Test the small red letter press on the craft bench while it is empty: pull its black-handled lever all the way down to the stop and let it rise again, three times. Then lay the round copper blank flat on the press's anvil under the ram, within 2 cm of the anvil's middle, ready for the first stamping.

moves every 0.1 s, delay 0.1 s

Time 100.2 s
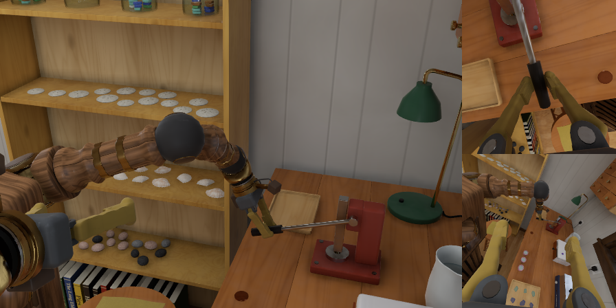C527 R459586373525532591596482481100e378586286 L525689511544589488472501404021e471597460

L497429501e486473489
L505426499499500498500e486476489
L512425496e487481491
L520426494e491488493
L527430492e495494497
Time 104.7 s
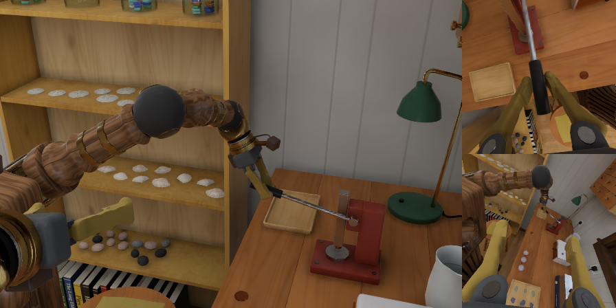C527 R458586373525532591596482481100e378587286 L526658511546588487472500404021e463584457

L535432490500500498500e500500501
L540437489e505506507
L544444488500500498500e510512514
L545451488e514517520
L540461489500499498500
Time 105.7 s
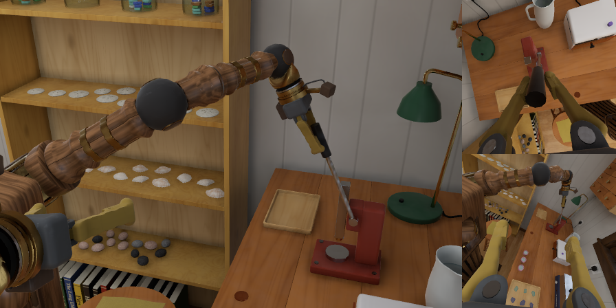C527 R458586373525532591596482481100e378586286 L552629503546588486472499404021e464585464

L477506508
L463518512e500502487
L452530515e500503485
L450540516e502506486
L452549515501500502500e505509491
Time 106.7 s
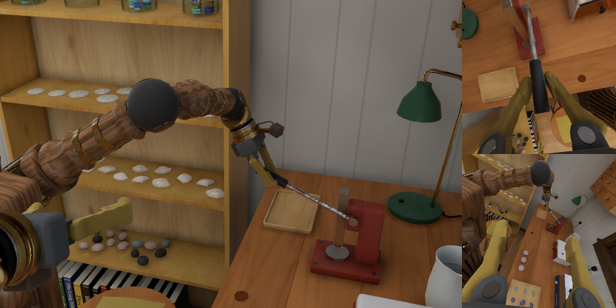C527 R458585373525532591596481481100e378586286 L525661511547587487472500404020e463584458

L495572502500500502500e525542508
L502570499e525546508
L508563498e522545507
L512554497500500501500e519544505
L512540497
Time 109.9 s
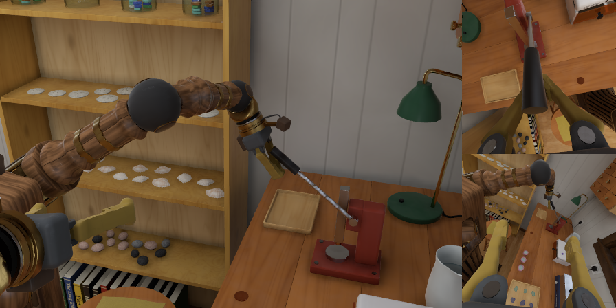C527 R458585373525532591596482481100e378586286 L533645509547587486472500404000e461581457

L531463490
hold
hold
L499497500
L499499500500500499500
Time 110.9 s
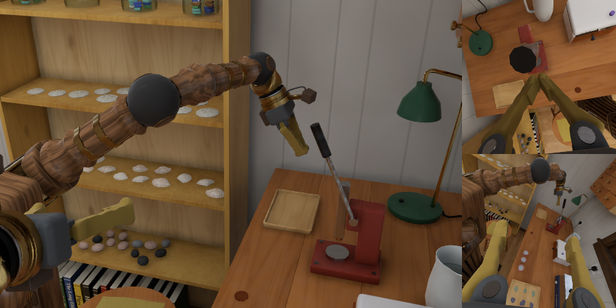C527 R458586373525532591596482481100e378586286 L543633506547587486472500404000e461581460

L480518493493489499500
L475527488488483498500
L471534483484477498500e500507476
L469540479481473498500e500508474
L468543476478470499500e501510474
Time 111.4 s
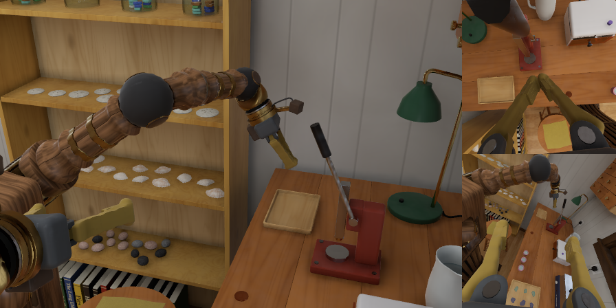C527 R458586373524532591596482481100e378587286 L536642503552584485489489401000e459579453

L467545475477469499500e501509478
L466546475475469499500e502510482
L465547475474470499500e504510487
L465547475473470499500e506512492
L466546474473471500500e509513496
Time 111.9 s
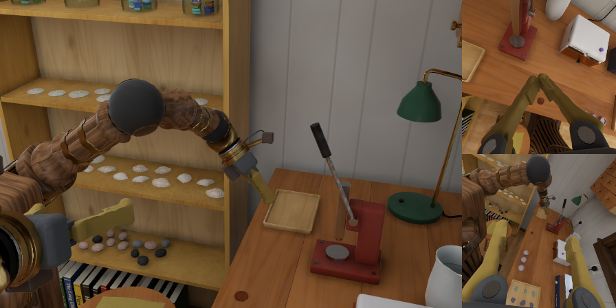C527 R458586373524532591596482481100e378587286 L522662491562576482532454417000e457580445

L466546474472472500500e511515500
L466546475472473500500e515518504
L468547476472474500500
L473546478474477500500
L480545481478481500500
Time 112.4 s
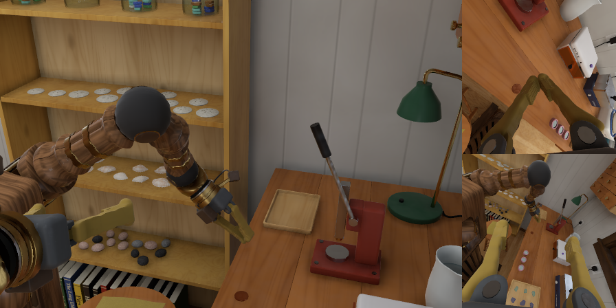C527 R458586373525532591596482481100e378587286 L510681481570568479556429458000e461585448

L488541485484486500500
L496536490490491500500
L500527494
L502519497
L501510498499500500500
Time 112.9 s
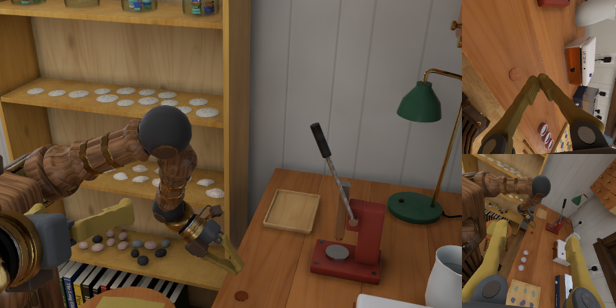C527 R458586373525532591596482481100e378587286 L507695476574564479561423481000e468594451

hold
L499501500
hold
hold
L500505501
L501511501
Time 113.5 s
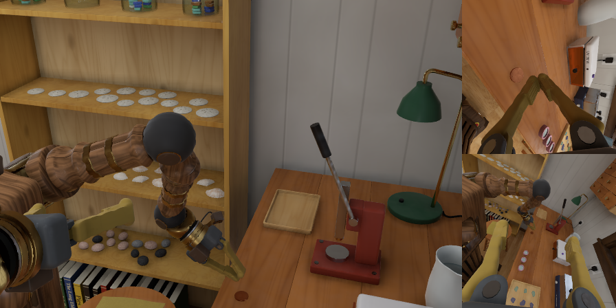C527 R458586373525532591596482481100e378587286 L508697475574564478561423482000e469596452

L504521501
L506529502
L507532502
L505530501
L502523501
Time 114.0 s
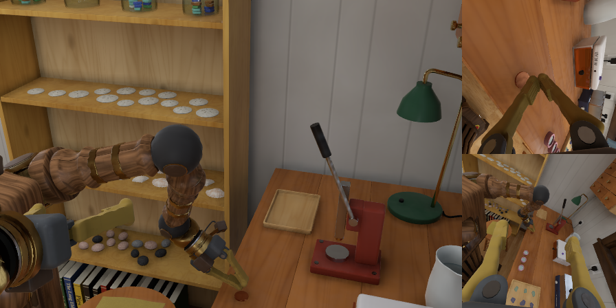C527 R458586373525532591596482481100e378587286 L510707475574564478561423482000e473606453

R498499500 L499515501
L494507502
L489504503500500499500
L482503506499500498500
L475503508499500496500
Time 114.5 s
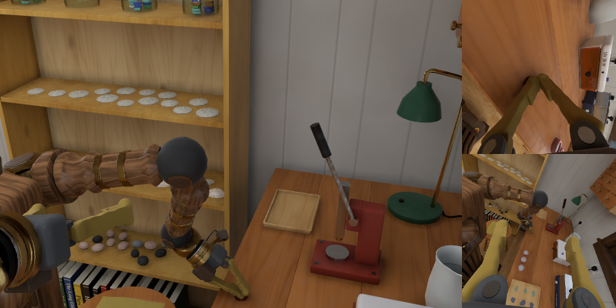C527 R458586373525532591596482481100e378587286 L510711475574563478560422482000e474610454

L473503509498500495500e505520505
L473503508499500495500e505518504
L478503507499500497500e503516504
L482503506
hold
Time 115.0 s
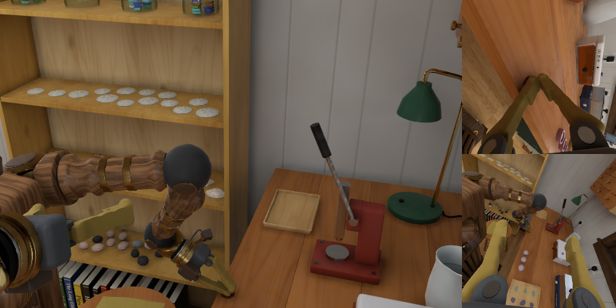C527 R458586373525532591596482481100e378587286 L501711478579557477554418483000e476616458

hold
hold
hold
L495493502
L492483503
L483480505
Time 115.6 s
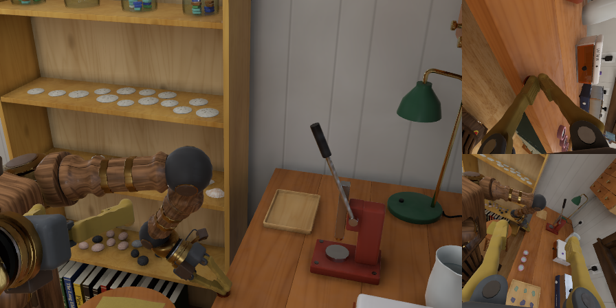C527 R458586373525532591596482481100e378587286 L499710479579557477555418484000e476615459

L473484507500500500514
L468497509
L470508509500500500530
L478518508
L487523504e503522510
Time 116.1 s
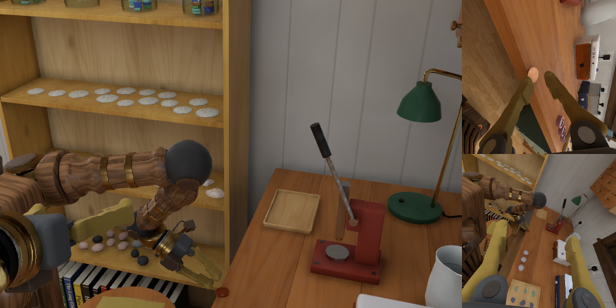C527 R458586373525532591596482481100e378587286 L491707481579557477555418484029e476615462

L499520500e501509512
L509515497
L515508496
L516503495
L511501496
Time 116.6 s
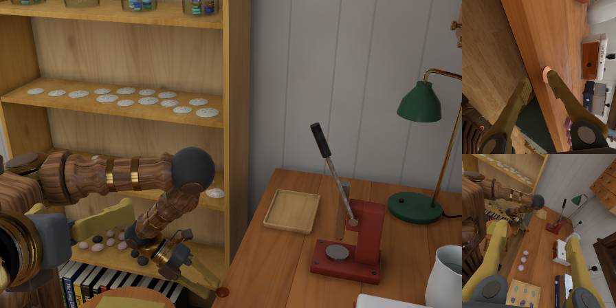C527 R458586373525532591596482481100e378587286 L492714481579557477555418484030e477620467

hold
L501500500
L499499501500500500470
hold
hold
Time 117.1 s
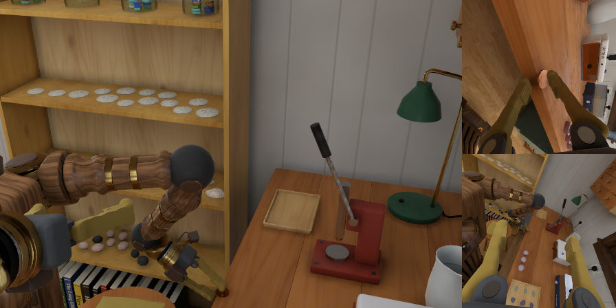C527 R458586373525532591596482481100e378587286 L494714480579558477555418484027e477619466

hold
L498501501
hold
hold
hold
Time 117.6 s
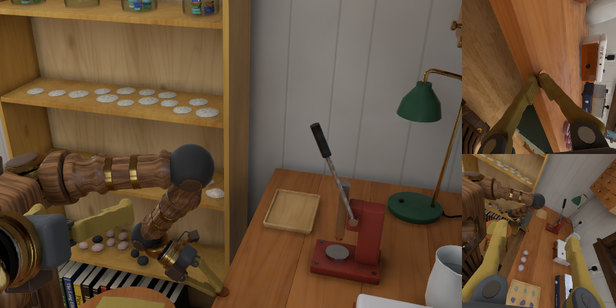C527 R458586373525532591596482481100e378587286 L494713480579557477554418484003e477619466

L497498501
L498492501
L499482502
L503474504
L513469508500499500500
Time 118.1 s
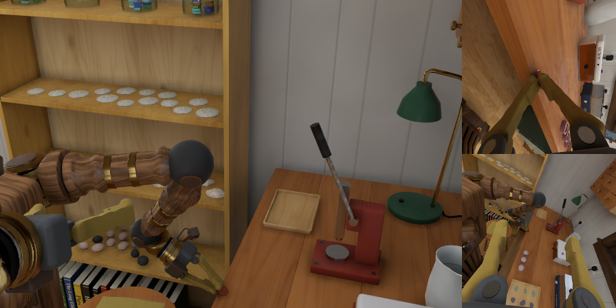C527 R458586373525532591596482481100e378587286 L495710481579557477555418484002e476616466

L525469514500498500500
L540475520500497500500
L551482526500496500500
L559487530500495500500
L562490532500494500500
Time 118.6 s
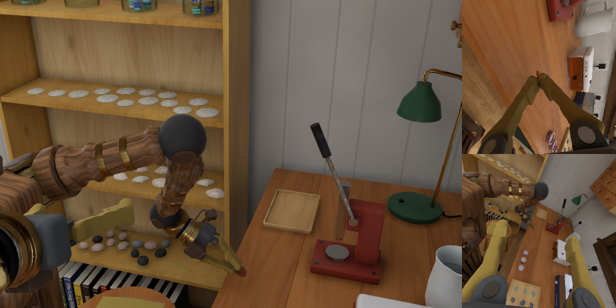C527 R458586373525532591596482481100e378587286 L511700488579558480556418486001e473602466

L563490533500493499500e501503503
L563491533501493499500
L563491532501494499500
L563491531501494500500
L558492530500494500500
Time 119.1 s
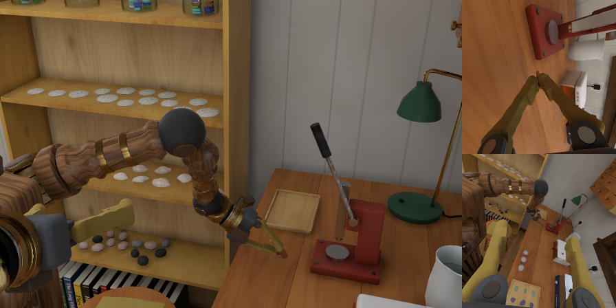C527 R458586373525532591596482481100e378587286 L534697499581557486557418490001e472601469

L551492527500495500500
L539494521500496499500
L526495514
L514498508
L505499504500499500500
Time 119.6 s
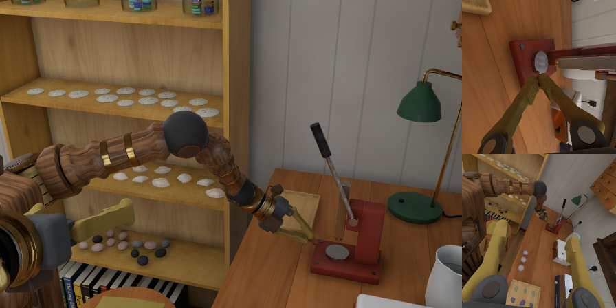C527 R458586373525532591596482481100e378587286 L553695508581557491557418493001e473605475

L500499501
hold
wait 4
L497500499
hold
hold
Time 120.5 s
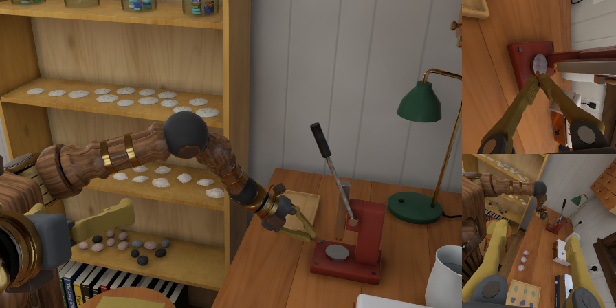C527 R458586373525532591596482481100e378587286 L554695509581557491557418494001e473606476

hold
L501501499
L505503499
L512506498
L518510498
L522512497
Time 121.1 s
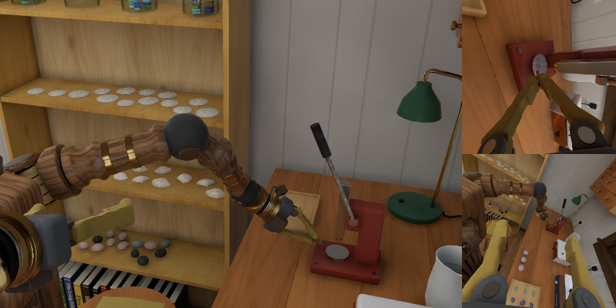C527 R458586373525532591596482481100e378587286 L555696508581557491557418494001e474607476

L523511496
L520509496e506533500
L515506497e505530498
L510504498
L506502498
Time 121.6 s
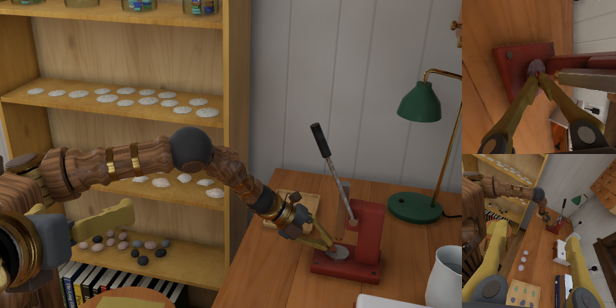C527 R458586373525532591596482481100e378587286 L565700507581557491557418494001e476615477

hold
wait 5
L497499500
hold
hold
L497499500500501500510
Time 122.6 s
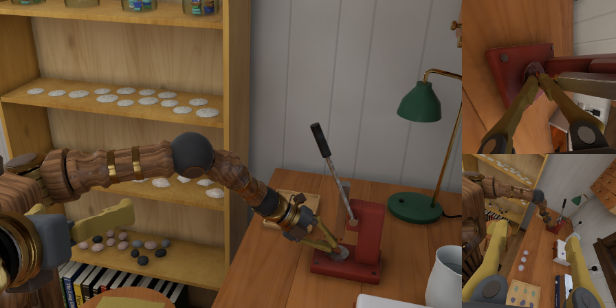C527 R458586373525532591596482481100e378587286 L567701507581557491557418494001e476617477

hold
L496499500
L494499500
L491498500
L487497501500500500500
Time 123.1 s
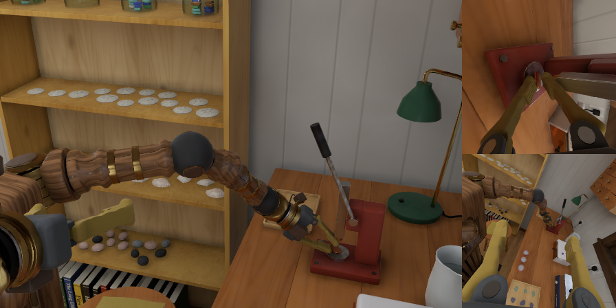C527 R458586373525532591596482481100e378587286 L567701507581557491557418493010e476617477

L482496501
L478495502500500500496
L476493502500500500494
L470490503
L463485503500500500533
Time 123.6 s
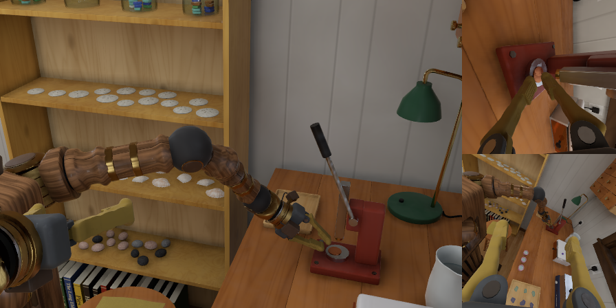C527 R458586373525532591596482481100e378587286 L561699508582557491557418493010e475611476

L457478504
L455472504500500500540
L455467505500500500540e490470493
L461468504500501500540e491474493
L469473503500501501522
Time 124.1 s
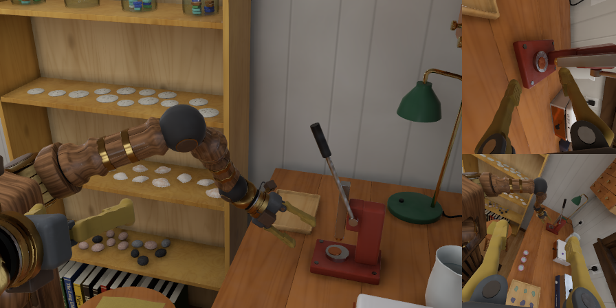C527 R458586373524532591596482481100e378587286 L546691509582557492557418494078e472600475

L480482502
L489491501
L494496501
hold
hold
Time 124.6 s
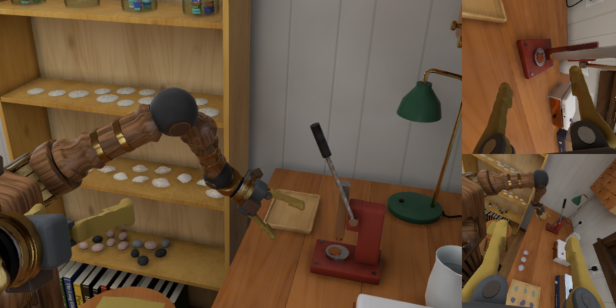C527 R458586373525532591596482481100e378586286 L538684510581558491557418493100e469593474

hold
hold
hold
hold
hold
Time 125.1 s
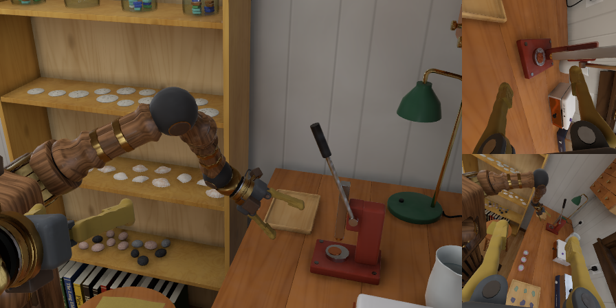C527 R458586373525532591596482481100e378586286 L538684510581558491557418493100e468592474

hold
hold
hold
hold
hold
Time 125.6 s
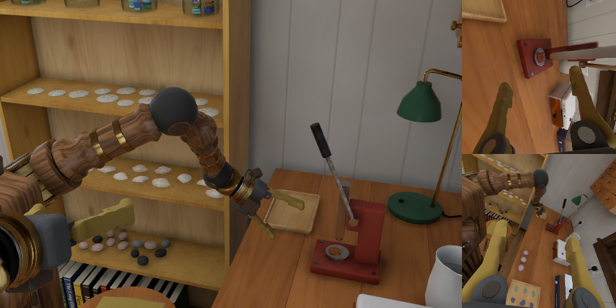C527 R458586373525532591596482481100e378586286 L538684510581558491557418493100e468592474

done
